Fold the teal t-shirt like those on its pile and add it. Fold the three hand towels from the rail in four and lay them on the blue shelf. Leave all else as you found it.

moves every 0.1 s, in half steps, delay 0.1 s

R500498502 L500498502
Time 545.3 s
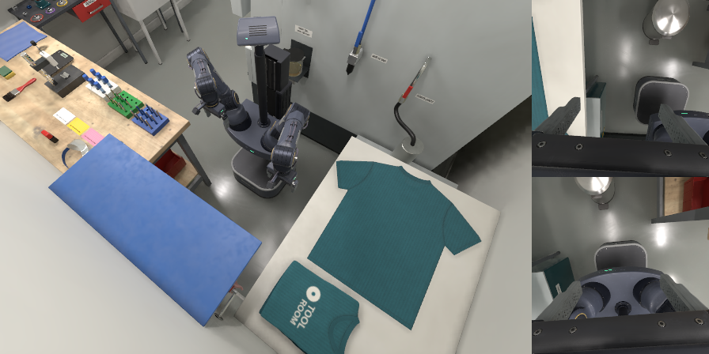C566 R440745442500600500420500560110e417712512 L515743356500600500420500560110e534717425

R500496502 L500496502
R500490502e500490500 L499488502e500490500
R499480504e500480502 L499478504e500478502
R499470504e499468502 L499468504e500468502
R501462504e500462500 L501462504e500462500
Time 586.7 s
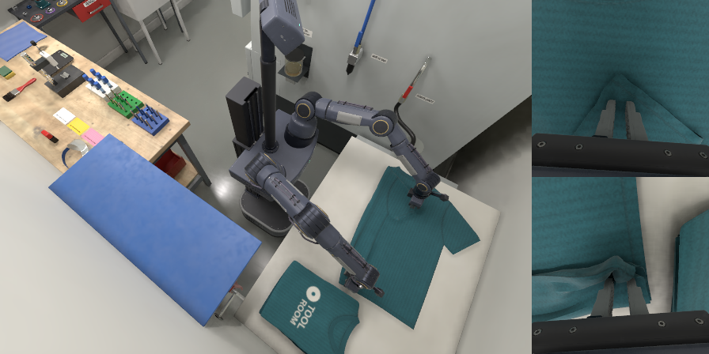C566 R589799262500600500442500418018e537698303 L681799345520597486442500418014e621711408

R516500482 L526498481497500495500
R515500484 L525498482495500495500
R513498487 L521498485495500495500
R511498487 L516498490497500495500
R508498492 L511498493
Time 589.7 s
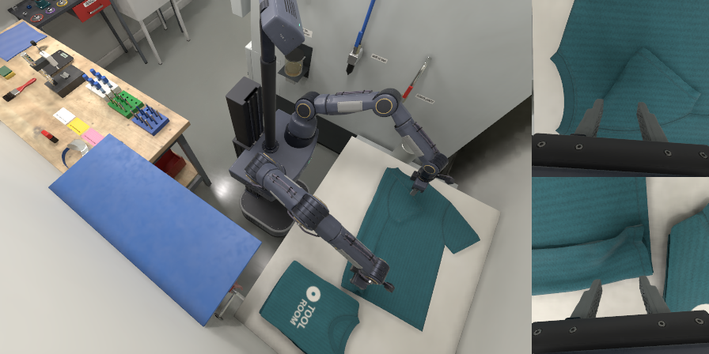C566 R591783266500600500447500415052e534688307 L675781361512599491444500417046e619692419

R503520520500492500500 L462512550506498507500
R502522516500492498500 L462514548506498509504
R501522512500494498500 L465514543504496507500
R500524510500496500503 L465516543504496507503
R498526509 L466518541506498507500
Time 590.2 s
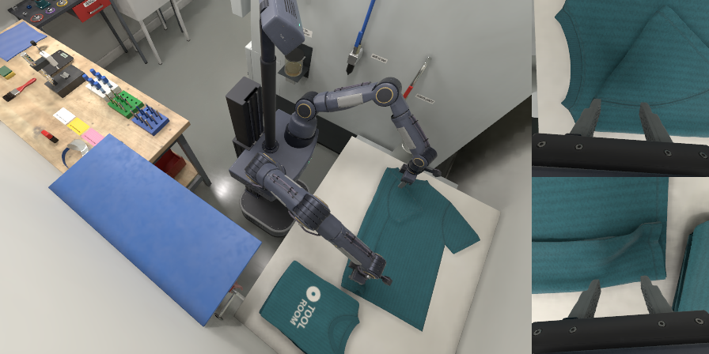C566 R592789270500600500453500412059e535689308 L665784373507600496447500415056e618686427

R499528506500496500500 L468522540506498507500
R497528507 L470528538503498505500
R499528504 L471536535503498505503
R499524502 L480538527503498505500
R498520500 L486540518
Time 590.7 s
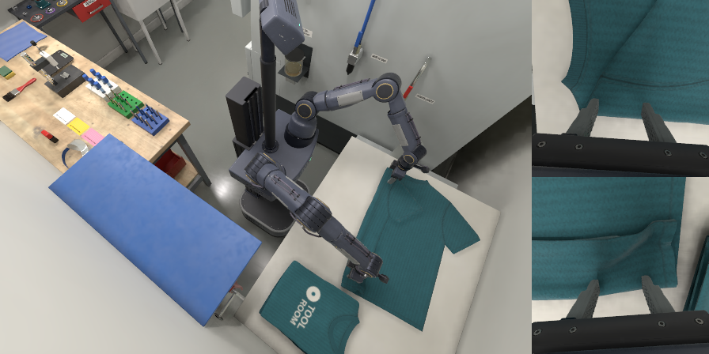C566 R592796272500600500455500411059e537692307 L658792382501600500448500415059e618684430

R498516500500498500500 L492536508500498502500
R498512500 L497528503
R499508502 L500518502
R499504502 L499512502
R499504502
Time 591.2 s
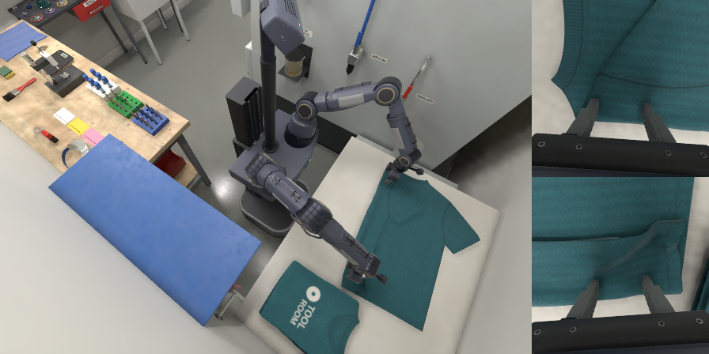C566 R592800272500600500455500411059e538694306 L657799384500600500449500414059e620688429

hold
hold
R495502505 L497502503
R492502508500502500500 L493502506
R483502514 L486502511
R476502520 L479502517500502500500
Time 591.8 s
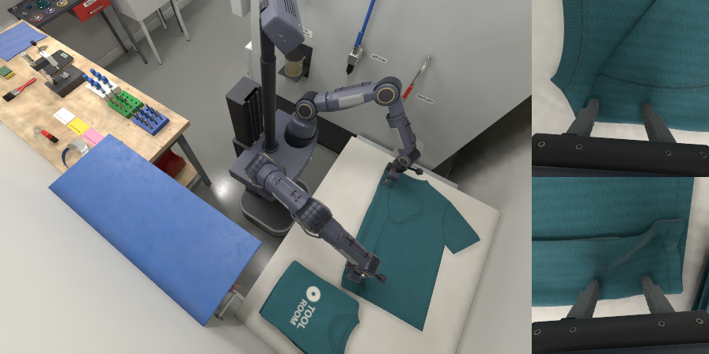C566 R591800272500600500455500411059e538694306 L656800384500600500449500414059e620688429

R469502524500502500500 L474502522
R465502527 L471502523
R458502530 L465502527
R456502533500502500500 L462502529500502500500
R455502535500504502500 L462502531
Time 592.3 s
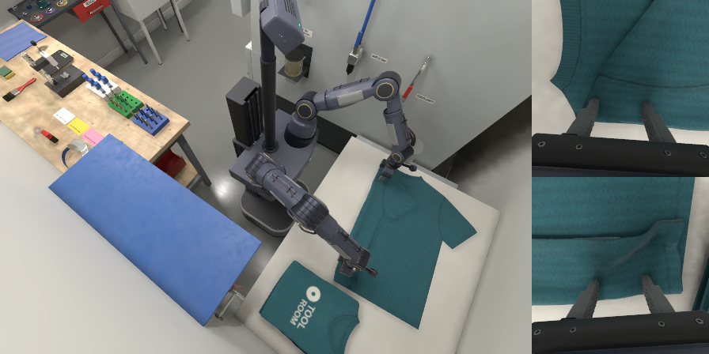C566 R583800278500600500454500411059e534688307 L650800389501600500448500414059e618684432

R455502535500504502500 L462502531500502502500
R455502535 L464502529500502502500
R455502535502504500500 L462502529
R455502535 L462502529500502500500
R455502535500504502500 L462502529
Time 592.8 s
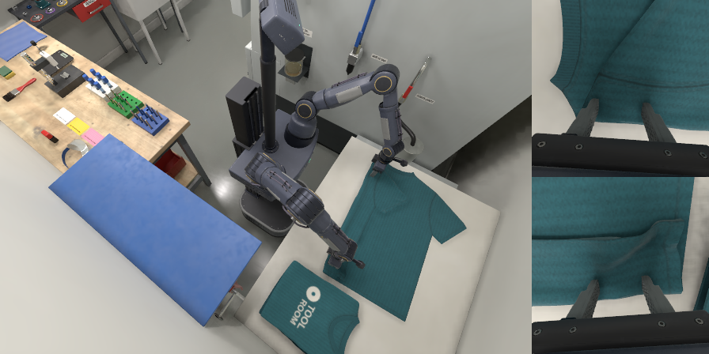C566 R573800286501600500450500413059e529681310 L641800396500600500447500415059e615678435

R455502535 L462502529500502502500
R455502535500502500500 L462502529500502502500e495490514
R453502536500504500500 L462502529e493488512
R453502536 L460502530502502500500e492488508
R455502535502502501500 L462502529e491488506
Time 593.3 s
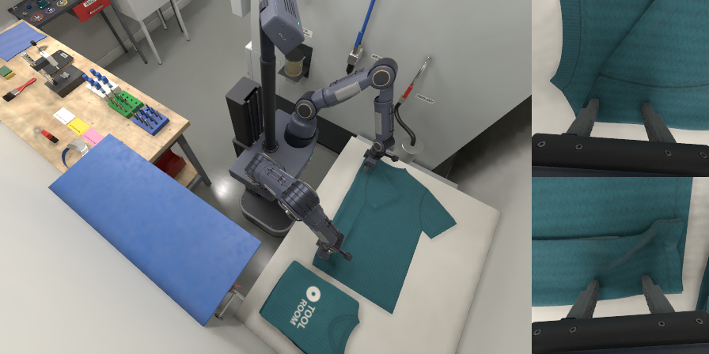C566 R562800295500600499448500414059e525675313 L632800403500600500446500416059e612674438

R455502535502502501500 L462502531500502502500e489488507
R454502533500504502500 L462502531e489488505
R453502536500504500500 L462502531500502500500e489488505
R455502535500504500500 L462502529500502500500
R455502535 L462502529
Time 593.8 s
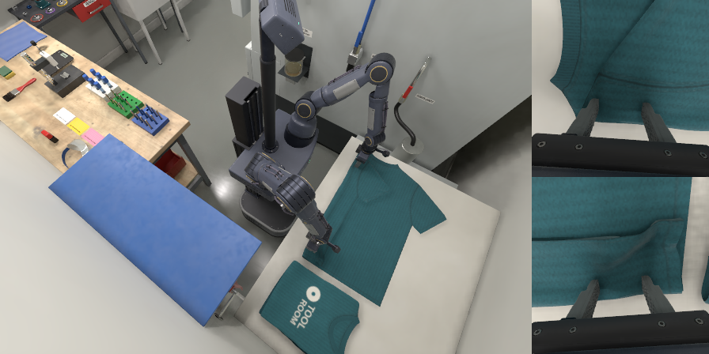C566 R551800303501600500446500416059e522670316 L624800410501600500444500417059e609670440

R457502535500502502500 L464502529500502502500
R456502533500502502500 L466502529
R462502529500504500500 L467502526500502500500
R465502527 L471502523
R470502521 L474502519
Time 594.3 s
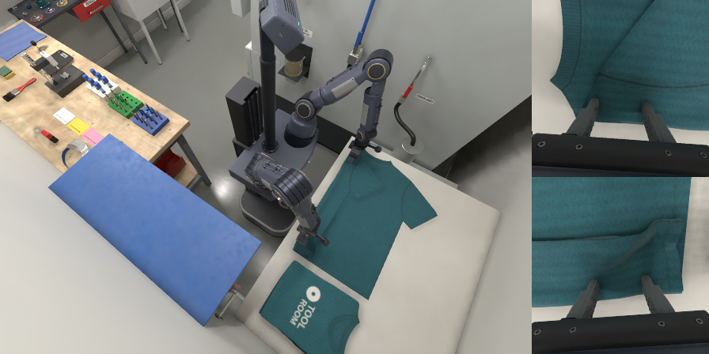C566 R542800310501600500444500417059e520666319 L615800417500600500443500418059e606667441

R475502518500502502500 L479502515
R481502515 L484502512
R486502511 L490502509500502500500
hold
hold
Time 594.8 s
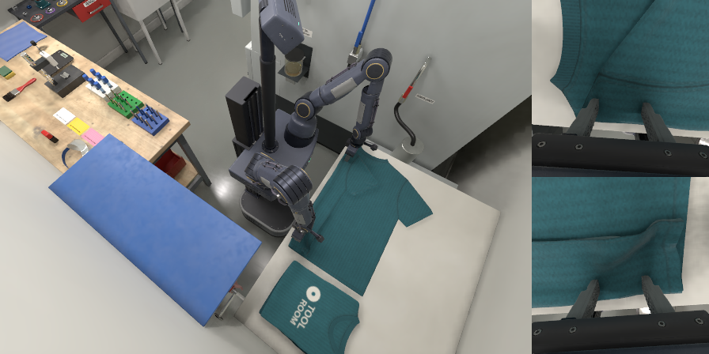C566 R537800313500600500443500418059e520665321 L612800419501600500442500418059e604666440

L497502503
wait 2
R496496501 L499496502
R498488500500502500497 L498488500500500502497
R500474498500506500500 L500472498
R501460498500508500496 L504460493
R505454495500510500500 L507452488
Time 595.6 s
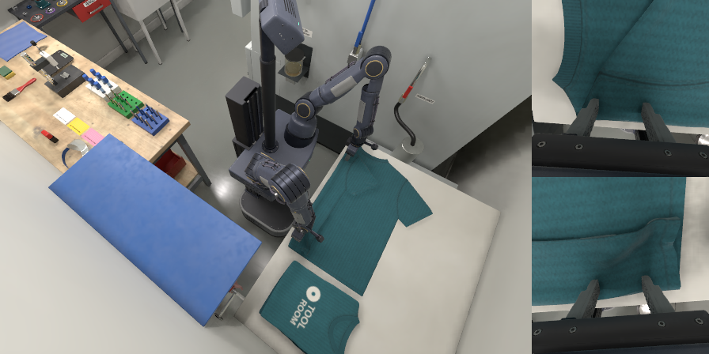C566 R537797313500600500442500419057e517663322 L612797419500600500442500418057e602664443

R508454490500512500500 L512452483500500498500
R513460485500520500500 L519458475499500496500
R518466479500526500500 L527466467497500495500
R526468471500530500500 L536468459494500493497
R531470466500532500495e495500497 L543470455494500491500
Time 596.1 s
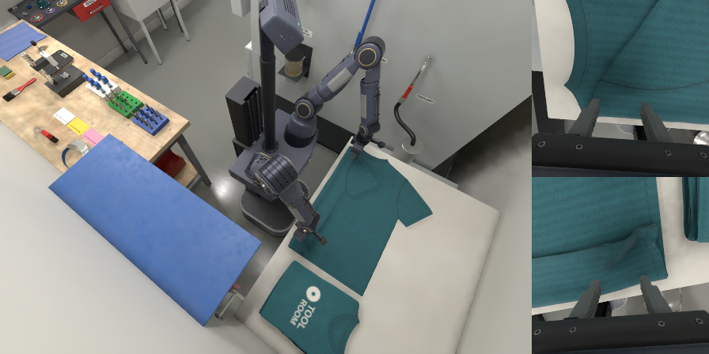C566 R540787310500600500430500428055e509658327 L616786414502600499442500418056e597660449

R536472461500532500500e503504493 L549470447494500491500
R539476456500532500493e513508493 L554472442494500493495
R544478453500532500500e525510492 L560476439494500493500
R548480450500532500500e528514489 L563478436494500491500
R549482447500532500500e534516488 L565480434494500491500
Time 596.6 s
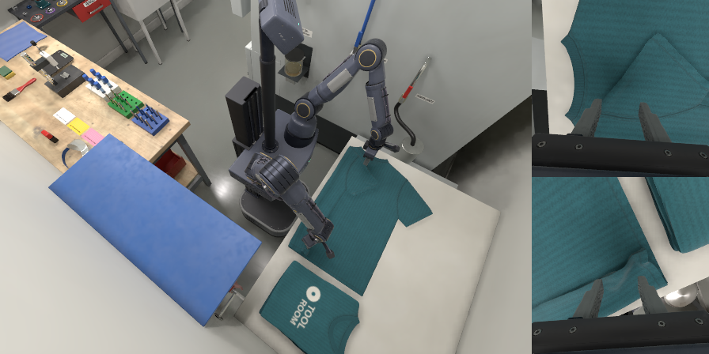C566 R550780299500600500413500451048e511659326 L630779400509599494442500418051e598661447

R549486447500532500497 L565482434494500491496
R549486447500532498500 L565486436494500491500
R549488447500532498500 L565488434494500491500
R547492448500532500500 L565490434494500493500
R548494450500532500496 L563492434494500491497
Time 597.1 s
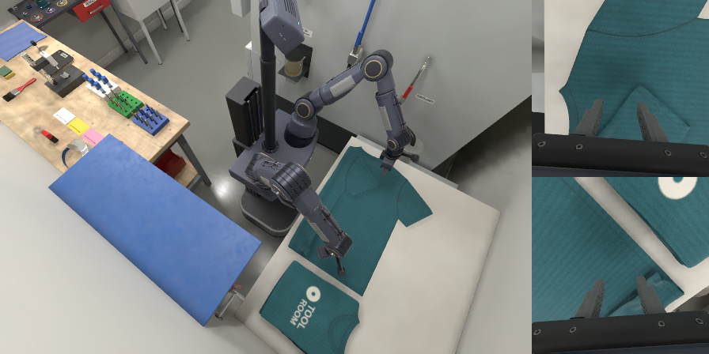C566 R563776286500600500403500477045e519664323 L647775383516598489442500418047e604666438

R547498454498532500500 L560496439494500491500
R543500457498532499500 L558498441493500489500
R542502459500530498500 L555502444493500489500
R541504456500532500497 L554506442491500490500
R541508456500532500500 L554510442491500490500
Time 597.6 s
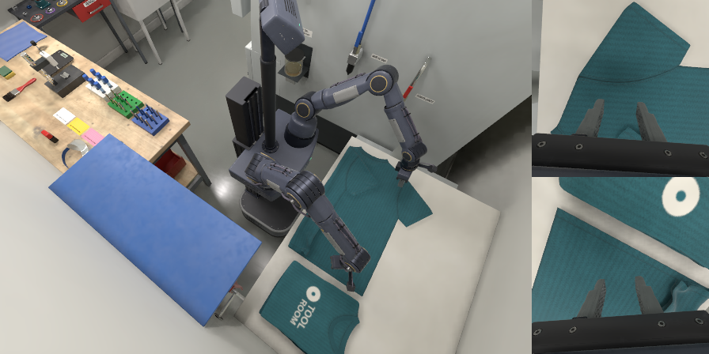C566 R575776274500600500400500505041e530672319 L663775367523596485442501418044e610675428

R541512457500532500500 L555514444491500490496
R542514459500532498500 L554516442493500489500
R540516460498530499496 L553518445493500489495
R536518463498528500500 L549520447493500489500
R535518465500528500500 L546520452491500490500
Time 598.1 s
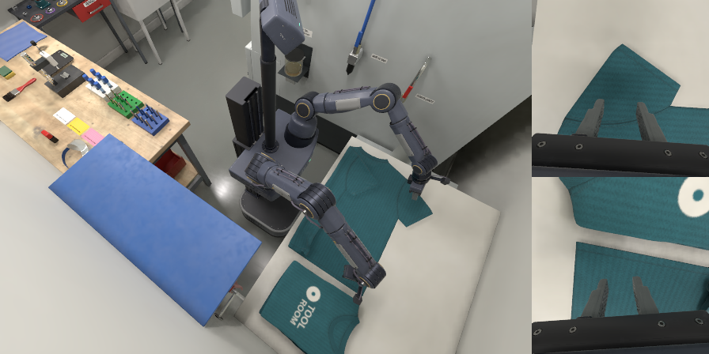C566 R586780262500600500406500533034e540684314 L677779351531593479442500418044e615687418

R532518468500524500500 L541520456494500491500
R529516473500522498500 L536518461494500493500
R524514478498518499500 L530516468495500495500
R516512482498514500500 L523512476497500495500
R512508489500510500500 L517508484497500495500
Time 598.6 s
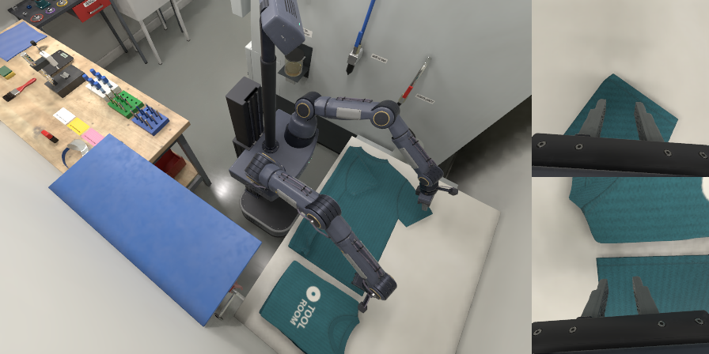C566 R595784254500600500415500553034e546698310 L688784340536589474442500418039e618701410

R507504494 L510504489
R501500498500502498500
hold
R499498502
hold
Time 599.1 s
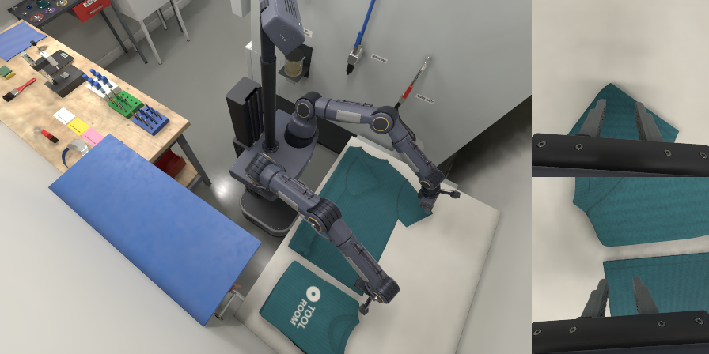C566 R597786252500600500418500557034e548703309 L690786337538588473442500418039e619705408

R499500502 L498500500
R498506500 L502504500
R500512500 L506512499
R501522498 L511520495500500498500
R501528498 L515526494497500497500
R500534500 L515528494
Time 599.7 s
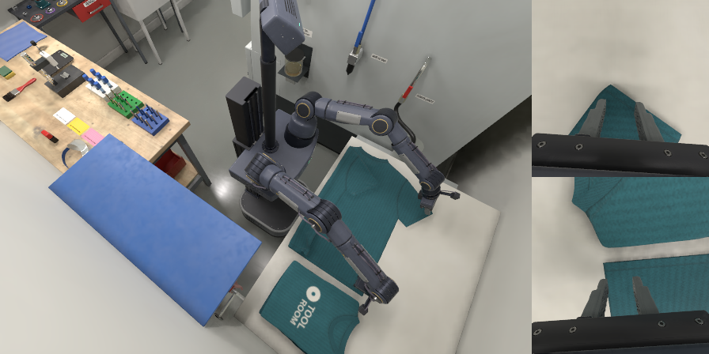C566 R597788251500600500418500557034e548705308 L692788337539588473442500418039e619708407

R500532500 L511528495497500497500
R500532502 L507530496
R498530500 L508528498
R499526502 L506524501
R499520502 L502520501
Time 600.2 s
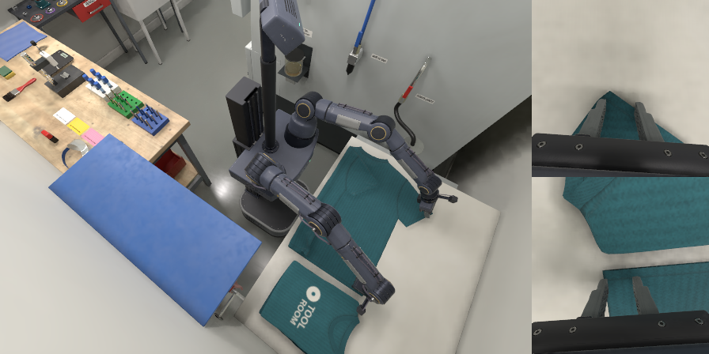C566 R598797251500600500418500557034e549712307 L695796335541587472442500418039e620717405

R499512502 L500514502
R499508502 L499508502
R499504502500500500497 L499502502500500498497
hold
hold
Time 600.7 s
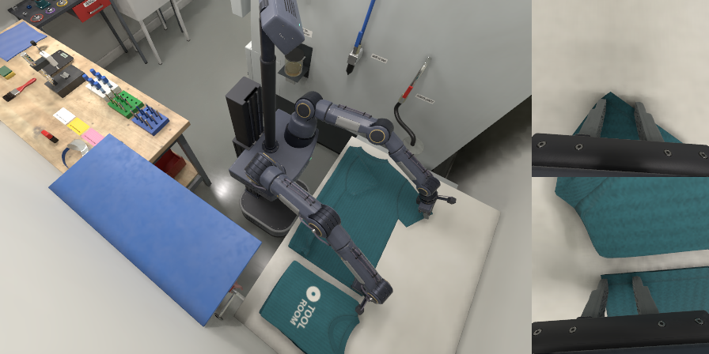C566 R598800251500600500418500557034e549714307 L696799335541587471442500418039e620720404

R497502503500500500508
hold
hold
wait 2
R497502505500502500494 L497502503500500500494
R495502505500502500490 L497502503500500500490
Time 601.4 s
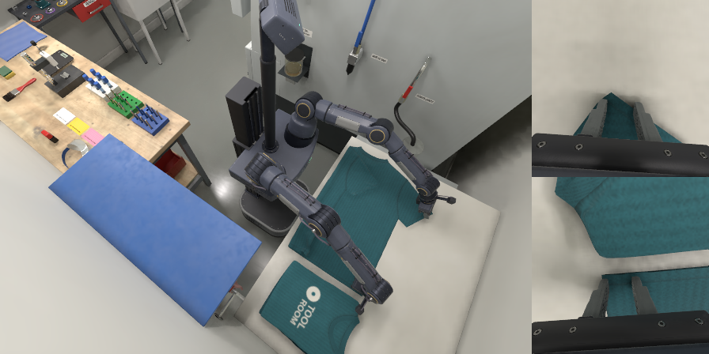C566 R598800251500600500418500557032e549714307 L696799335541586471442500418036e620720404

R493502506500500500500
R493502506500500500490 L499502502502500501490
R493502506500500500495
R493502506500500500490 L497502503500500500497
R493502506500500500496 L497502503
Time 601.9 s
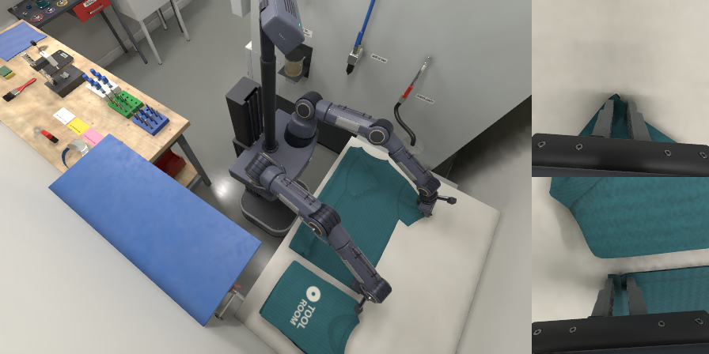C566 R596800251500600500418500557011e549712307 L696799335541587471442500418016e620721404

R495502505500500500497 L497502503500500500494
R493502506
R493502506 L497502505502500500497
R493502506
R493502506500500500494
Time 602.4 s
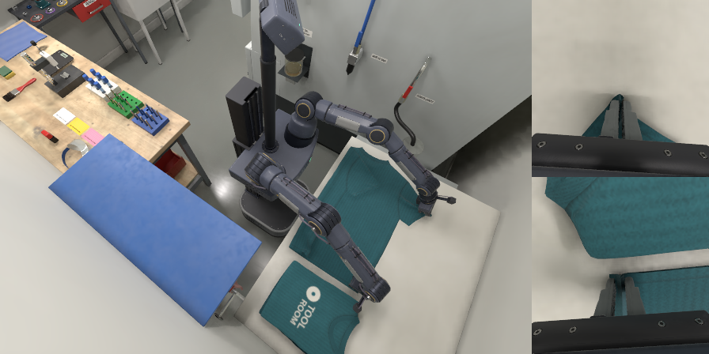C566 R596800252500600500418500557007e549710307 L696799335541586471442500418004e620720404

R493504506
R493502506
R493502506
hold
hold
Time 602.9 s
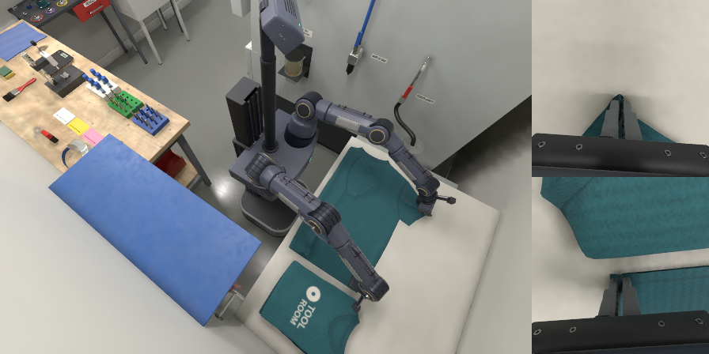C566 R595800253500600500418500557005e548709308 L696799335541586471442500418004e620720404

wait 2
L497498505
R497500503 L493494506
R495496503 L490484509
R493490506 L486474509
R493484506 L482464512
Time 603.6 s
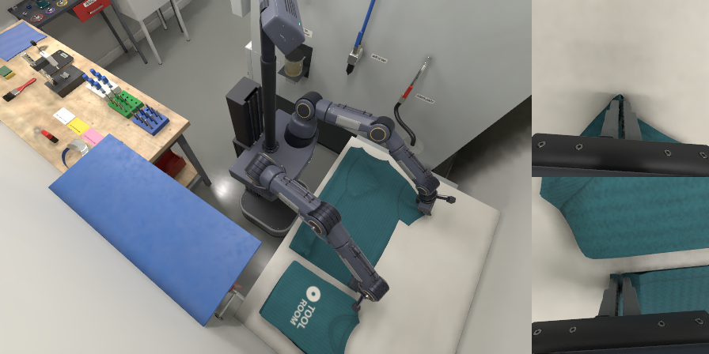C566 R594800253500600500418500557005e548708308 L695797336541587472443501418004e620717405

R493482506 L477460516e501454520
R491480506 L474454520e500446525
R490478509 L471454523e493442522
R490476509 L465450527
R486478509 L461450528498500500500
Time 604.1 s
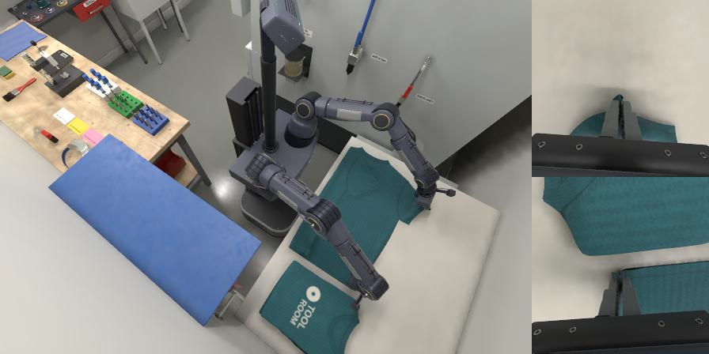C566 R593796254500600500418500557005e547703309 L689787340541586472443501418004e619703410

R484478510 L458448530498500499500
R484478510 L454448533
R484478510 L450450534499500496500
R480478513 L451452536497500497500
R480482513 L449460537
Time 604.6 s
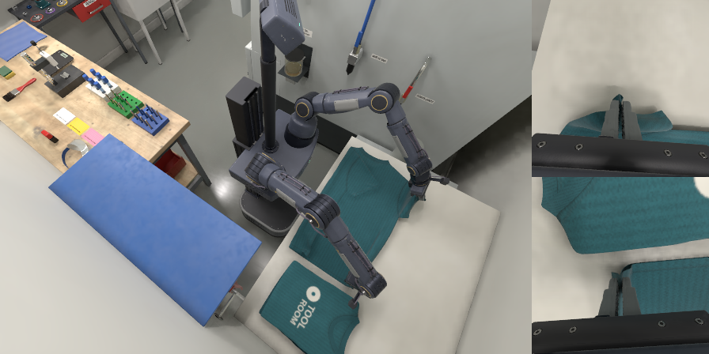C566 R589790256500600500418500557005e545696310 L678774348543585470443500418004e612683417

R481484515 L447464539498500499500
R478488513 L446474539497500497500
R479490515 L446480539497500495500
R478490513 L444486542497500495500
R479492515 L440488543497500495500
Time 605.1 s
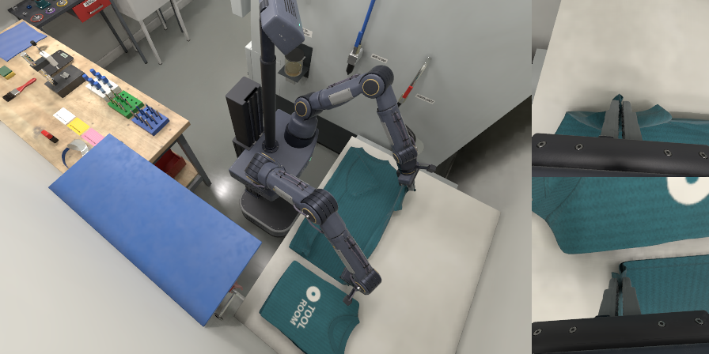C566 R584787259500600500418500557005e542689312 L664767357546583467442500418004e601669422

R477492516 L438490543497500495500
R477496518 L440492543497500495500
R479498515 L442500542
R479502515 L444508540499500496500
R480504513 L444520542499500496500
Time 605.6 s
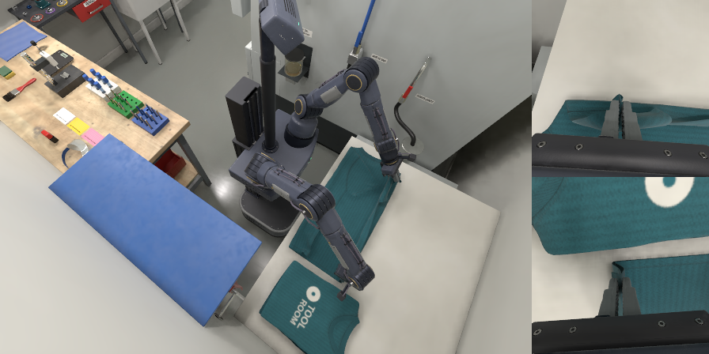C566 R579787263500600500418500557005e539684314 L650766368549580465442500418004e584659421

R481506515 L442528540497500497500
R483510514 L446536541497500497500
R483510514 L449538538497500497500
R482512512 L453538538499500496500e449538430
R484510512 L455538535e458540436
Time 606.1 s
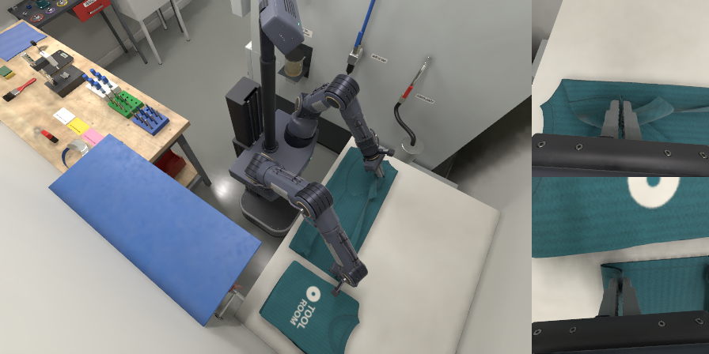C566 R574789266500600500418500557005e537681315 L636774377552577463442500418004e565661404

R486512511 L456540533
R486512511 L460542530
R488514511 L464544529
R488512511 L467544526
R490512509 L471540523
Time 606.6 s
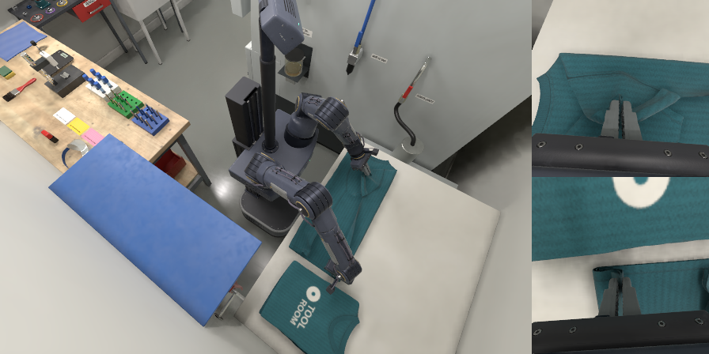C566 R571793268500600500418500557005e536681315 L626784385553577463442501418004e557672390

R491510506 L475536518
R493510506 L479530515e495544468
R495508505 L485526514
R497504505 L488518511
L494510508
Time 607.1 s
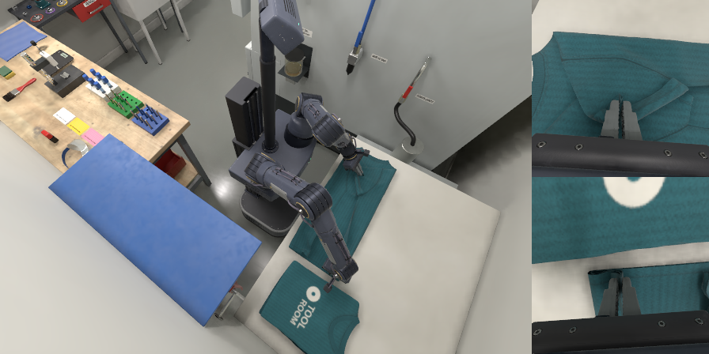C566 R569796269500600500418500557005e536681314 L620793388553577464442501418004e556683381

hold
hold
R499498502
hold
hold
hold
L500500502
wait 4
R499500502500500500517 L499500504498500500508
R499502502500500500522 L497500505498500500518
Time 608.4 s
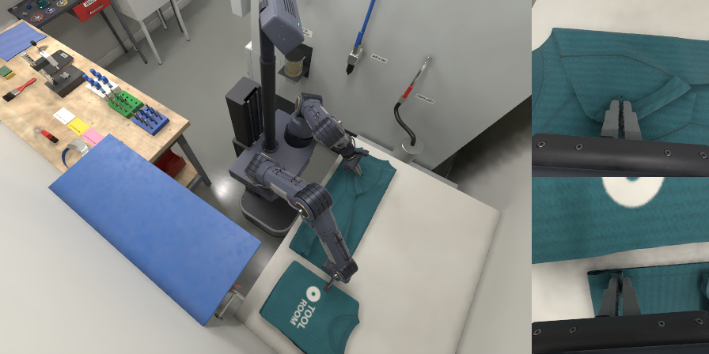C566 R569796269500600500418500557005e536681314 L620794389552577463442501418004e556685380

R499504502
R499504504500500500519 L497498503500500500524
R499504504
R499502504500500500505 L497498503500500498518
R497502503 L497498505
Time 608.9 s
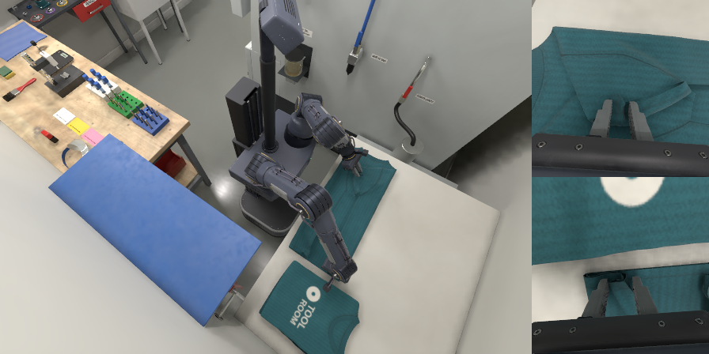C566 R569797270500600501418500557033e537682314 L619794389552577463442500418028e556685380

R497502505 L497496505500500500500
R495502505 L499494502500500502500
R492500508 L500490502503500503500
R486498511 L500486500506500507500
R481498515 L500480500507500511500
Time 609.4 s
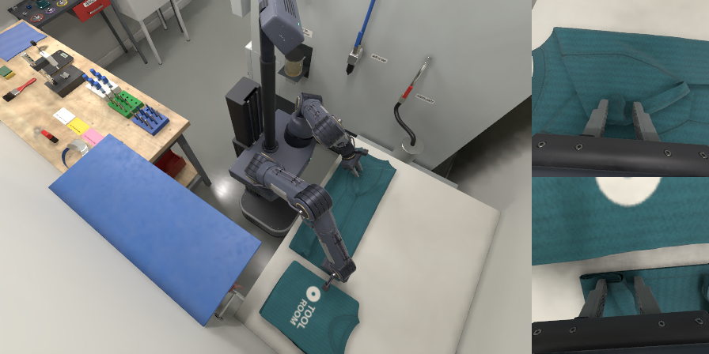C566 R568798270500600501418500557038e536682314 L619793389552577464442500418033e556683381

R478500520 L500478500509500514500
R476500520 L504476501512500516500
R476500520 L504480501512500516500
R475500518 L504486499512500516497
R474500519 L504492499512500518500
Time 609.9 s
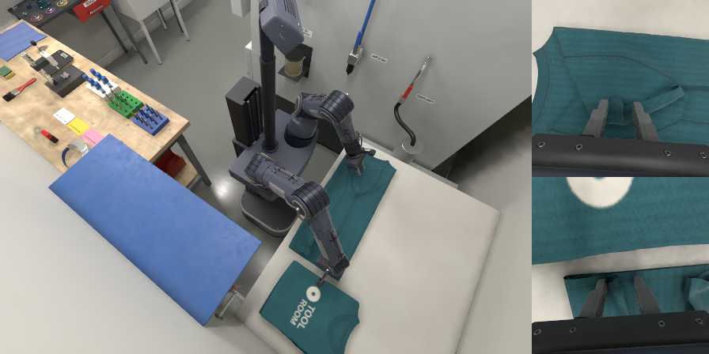C566 R563798274500600500418500557038e534679315 L620788389542586471442500418033e562667396

R475498518 L506494499512500518500
R474498520 L506494499510500516500
R474498520 L507492496510500516500
R474498520 L507492496512500516495
R476500520 L509492496512500516492
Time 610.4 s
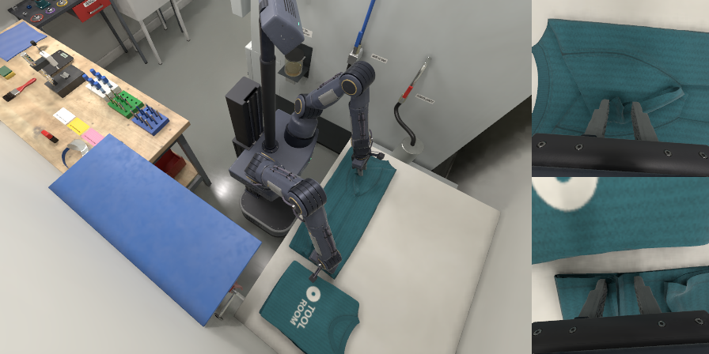C566 R556799279500600500418500557038e531675316 L621786388529594480442500418030e582659419

R479500515 L507496496512500518500
R484496512 L507496494510500518500
R488486511 L508496492510500516500
R491472512 L508498492510500516496
R494460512 L509498494512500516500
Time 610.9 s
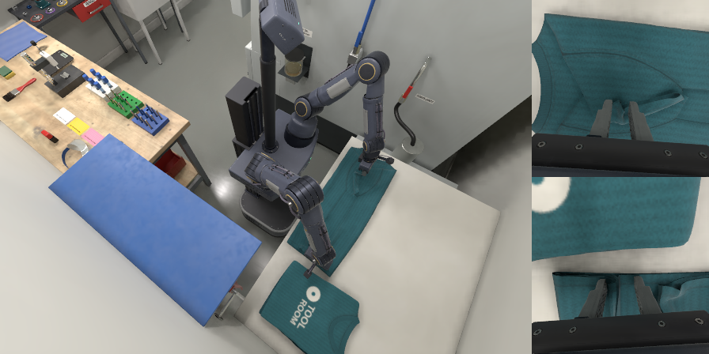C566 R552798282500600500418500557038e528673317 L624785386515598490442500418022e598663433

R498452511 L509500494512500516500e533526502
R502450508 L509498494509500512500
R506452507 L507500496507500511500
R507456504 L503498497504500507500
R506466501 L502500500503500505497
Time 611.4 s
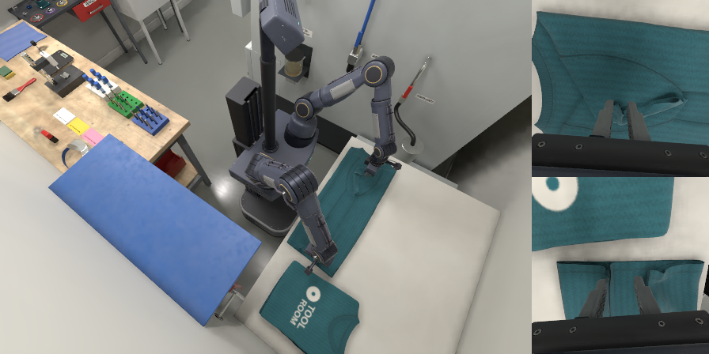C566 R552786284500600500418500557038e523665323 L627785384502600499442500418018e604668434

R502480501
hold
L498498500
hold
hold
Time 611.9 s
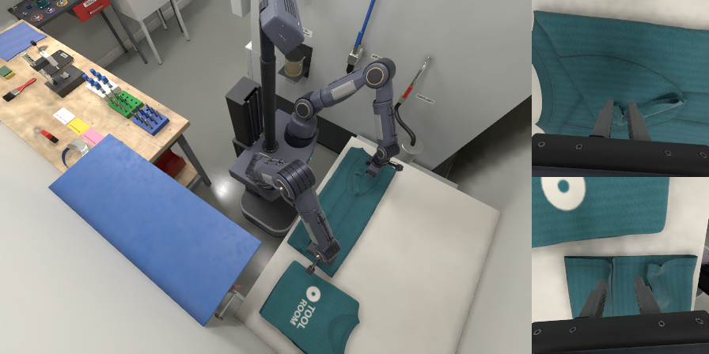C566 R552782284500600501418500557038e522663325 L627785384500600500442500418018e606669433

hold
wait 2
L502506500
L506514499500500500504
L508522500
L510528500500500500506
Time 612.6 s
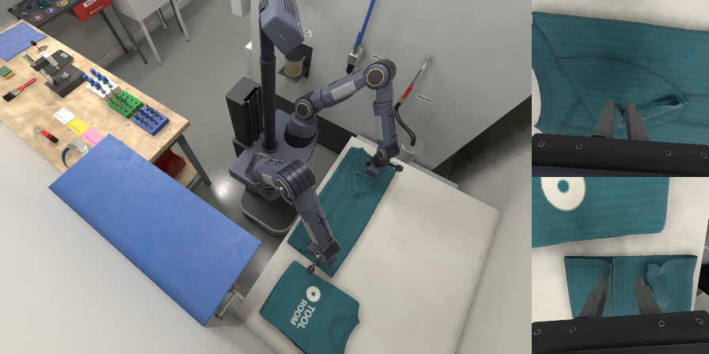C566 R552782284500600501418500557038e522664325 L628786383500600500442500418015e606670432

L508532500
L504532501
L500532502
L499530502
L497522503
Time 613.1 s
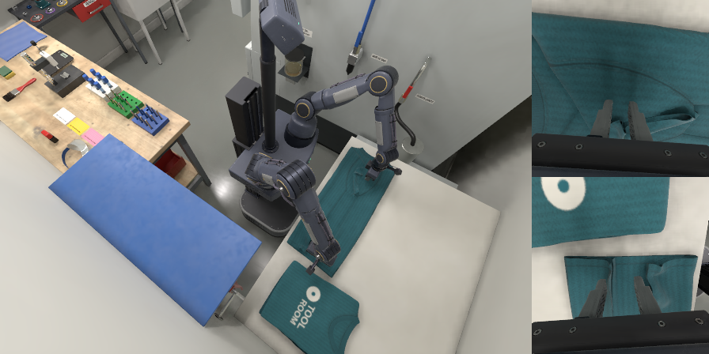C566 R553782284500600501418500557038e522664325 L630794383500600501442500418021e610675428

L497514503
L495508505
L492502508
L484498512
L479498515
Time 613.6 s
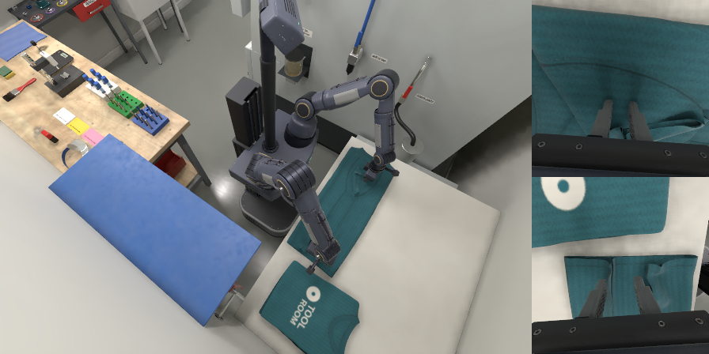C566 R553782284500600501418500557038e522664325 L629798384500600500442500418021e611676427

L475498518
L474500519
L474498519
L474498520
L472498521
